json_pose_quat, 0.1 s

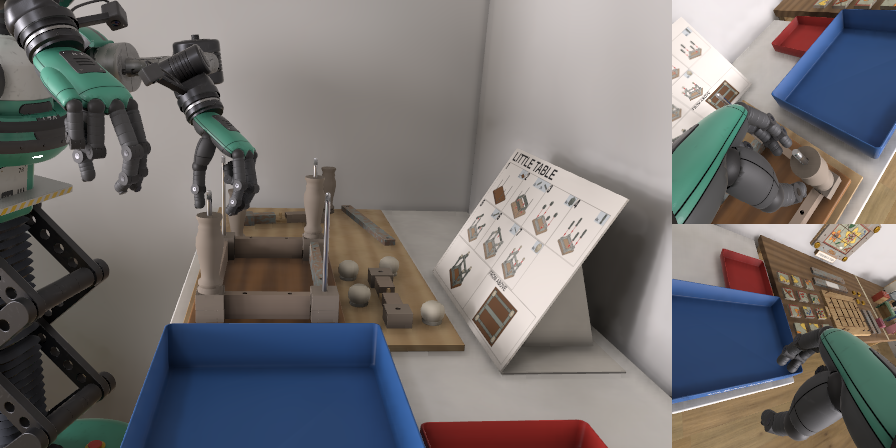R 539 -439 305, -1 0 -100, 94 -34 -1, 54, tips 15 12 124, 23 81 126, 6 81 125, -10 40 66, -21 39 60. L 552 -180 214, -7 -20 -98, -98 17 4, 41, tips 16 -16 125, 21 -73 126, 4 -70 126, -10 -40 66, -22 -39 60. Base. Camera 950 -1060 459, -23 93 -27, 97 25 4
{"right": {"position": [0.539, -0.439, 0.305], "rotation": [0.003, -0.819, -0.573, 0.002], "gripper": 0.054, "thumb": [0.015, 0.012, 0.124], "index": [0.023, 0.081, 0.126], "middle": [0.006, 0.081, 0.125], "ring": [-0.010, 0.040, 0.066], "little": [-0.021, 0.039, 0.060]}, "left": {"position": [0.552, -0.180, 0.214], "rotation": [0.095, 0.642, -0.759, 0.054], "gripper": 0.041, "thumb": [0.016, -0.016, 0.125], "index": [0.021, -0.073, 0.126], "middle": [0.004, -0.070, 0.126], "ring": [-0.010, -0.040, 0.066], "little": [-0.022, -0.039, 0.060]}, "base": [0.000, 0.000, 0.000]}

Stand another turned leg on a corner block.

{"right": {"position": [0.535, -0.420, 0.306], "rotation": [0.006, -0.815, -0.579, -0.001]}, "left": {"position": [0.555, -0.137, 0.230], "rotation": [0.086, 0.650, -0.753, 0.047], "gripper": 0.056, "thumb": [0.015, -0.011, 0.125], "index": [0.023, -0.082, 0.126], "middle": [0.005, -0.082, 0.126], "little": [-0.021, -0.039, 0.060]}}
